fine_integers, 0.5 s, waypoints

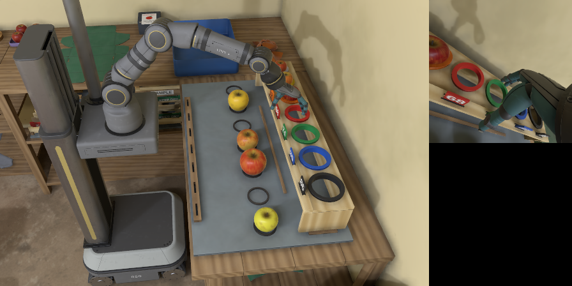R 627 -134 202, 0 0 -100, 96 -28 0, 81, tips 12 -12 102, 18 91 104, 3 91 104. Base. Camera 279 -1105 1028, 7 71 -70, 99 -10 0
62735,-13429,20192,-25062,-18888,-54,8060,1244,-1240,10234,1814,9102,10351,301,9093,10429,0,0,0

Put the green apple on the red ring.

54585,-34464,18528,-26548,-16825,-19,8060,1253,-1148,10240,1806,9097,10356,307,9115,10426,4,-17,-1
